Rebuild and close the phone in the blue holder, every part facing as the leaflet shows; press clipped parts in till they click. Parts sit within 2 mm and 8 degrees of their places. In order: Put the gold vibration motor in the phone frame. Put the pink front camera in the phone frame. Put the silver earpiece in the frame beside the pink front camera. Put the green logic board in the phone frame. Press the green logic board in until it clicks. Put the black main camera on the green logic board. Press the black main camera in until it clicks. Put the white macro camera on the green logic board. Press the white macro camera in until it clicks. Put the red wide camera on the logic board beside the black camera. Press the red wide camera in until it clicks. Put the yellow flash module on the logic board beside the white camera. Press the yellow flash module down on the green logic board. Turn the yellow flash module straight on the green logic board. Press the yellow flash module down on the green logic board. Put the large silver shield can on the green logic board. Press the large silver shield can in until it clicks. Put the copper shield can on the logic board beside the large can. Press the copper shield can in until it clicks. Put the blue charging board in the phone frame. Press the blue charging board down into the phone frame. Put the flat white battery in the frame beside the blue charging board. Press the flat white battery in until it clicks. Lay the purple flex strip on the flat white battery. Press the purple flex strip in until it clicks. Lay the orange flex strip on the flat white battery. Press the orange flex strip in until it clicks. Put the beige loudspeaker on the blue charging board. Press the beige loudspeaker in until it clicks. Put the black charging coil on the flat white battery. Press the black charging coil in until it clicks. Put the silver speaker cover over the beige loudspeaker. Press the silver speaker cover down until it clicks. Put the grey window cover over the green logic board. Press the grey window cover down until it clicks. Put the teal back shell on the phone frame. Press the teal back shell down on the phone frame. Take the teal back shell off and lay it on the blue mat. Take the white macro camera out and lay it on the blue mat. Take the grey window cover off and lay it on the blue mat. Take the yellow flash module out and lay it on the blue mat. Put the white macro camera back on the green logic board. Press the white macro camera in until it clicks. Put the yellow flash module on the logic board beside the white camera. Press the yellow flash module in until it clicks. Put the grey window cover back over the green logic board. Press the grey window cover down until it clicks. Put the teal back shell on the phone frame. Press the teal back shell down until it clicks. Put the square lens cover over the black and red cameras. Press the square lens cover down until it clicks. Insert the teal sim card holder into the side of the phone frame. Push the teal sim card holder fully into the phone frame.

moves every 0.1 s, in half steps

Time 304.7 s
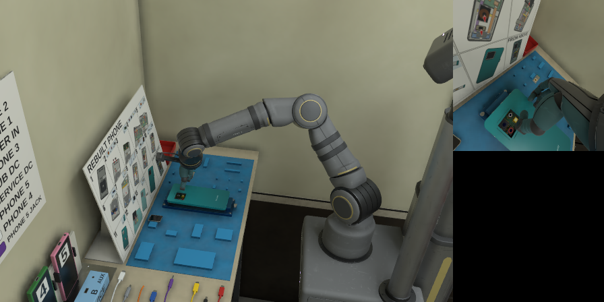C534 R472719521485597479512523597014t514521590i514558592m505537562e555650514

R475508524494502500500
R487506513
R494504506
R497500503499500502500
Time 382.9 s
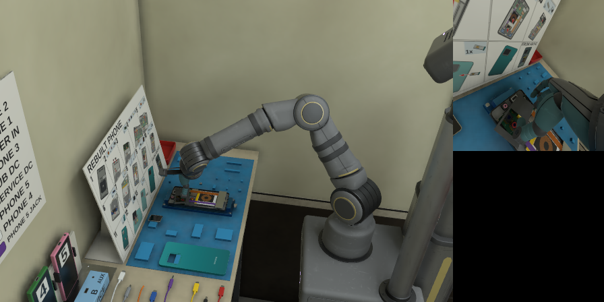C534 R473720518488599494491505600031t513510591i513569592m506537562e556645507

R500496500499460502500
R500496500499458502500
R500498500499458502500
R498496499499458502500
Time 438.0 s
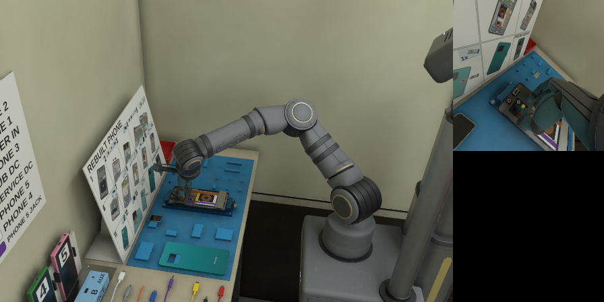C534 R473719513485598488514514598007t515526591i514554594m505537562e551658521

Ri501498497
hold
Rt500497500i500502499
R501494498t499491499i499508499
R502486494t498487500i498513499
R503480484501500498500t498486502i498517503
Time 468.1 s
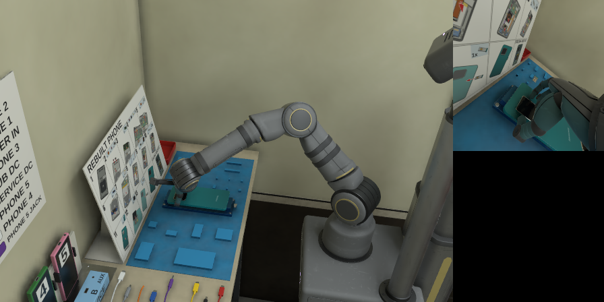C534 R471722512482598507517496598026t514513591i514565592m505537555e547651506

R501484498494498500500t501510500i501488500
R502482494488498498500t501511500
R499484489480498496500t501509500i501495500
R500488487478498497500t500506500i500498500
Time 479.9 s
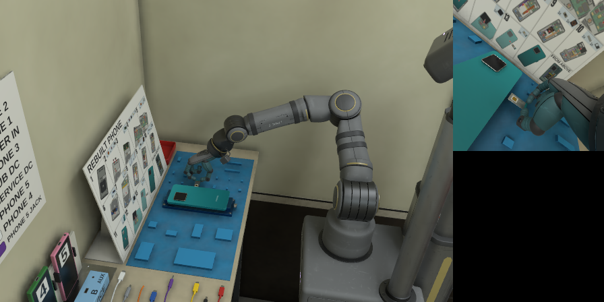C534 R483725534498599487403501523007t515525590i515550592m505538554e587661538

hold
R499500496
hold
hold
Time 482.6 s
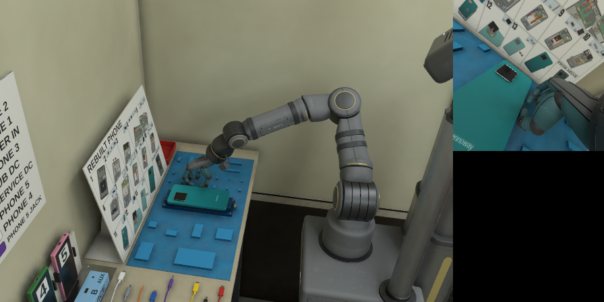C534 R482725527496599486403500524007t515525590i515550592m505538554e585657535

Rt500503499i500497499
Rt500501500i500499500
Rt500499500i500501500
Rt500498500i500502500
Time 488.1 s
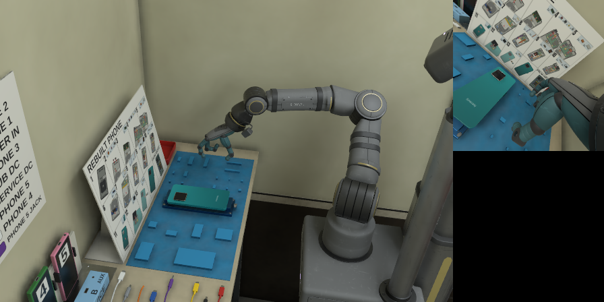C534 R497701533499599488401501516040t513503598i513575598m505537562e602658534

R542478495
R535486497
R527492496
R520496498
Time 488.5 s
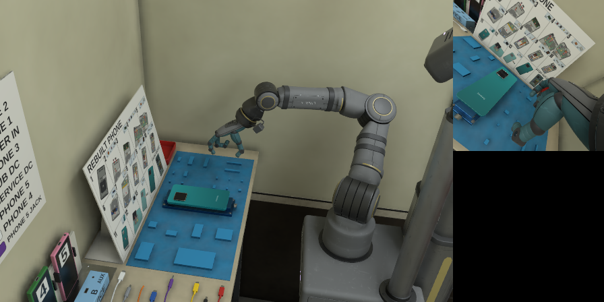C534 R504698532499599488401501516041t513503598i513575598m505537562e609661534

hold
hold
hold
hold
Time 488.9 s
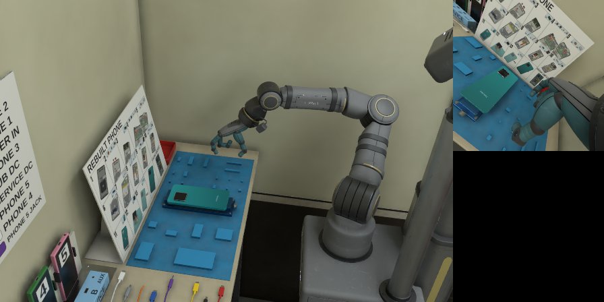C534 R506698532499599488401501516041t513503598i513575598m505537562e610661534

hold
hold
hold
hold
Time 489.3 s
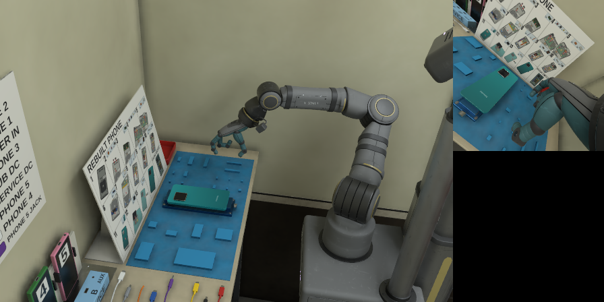C534 R506698532499599488401501516041t513503598i513575598m505537562e610661534

hold
hold
hold
hold
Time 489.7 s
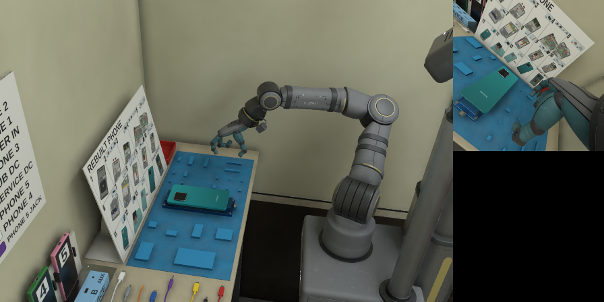C534 R506698532499599488401501516041t513503598i513575598m505537562e610661534

done
